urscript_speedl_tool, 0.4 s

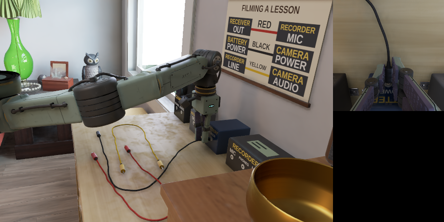R 141 388 830, 6 100 3, -35 0 94, 11. Base. Camera 1241, 2 35 94, 100 -5 0

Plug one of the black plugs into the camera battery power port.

speedl(in_tool([-0.019, 0.001, 0.001, 0.00, 0.00, 0.00]), a=5)
rq_move(255)
set_base([0.000, 0.000, 0.000])
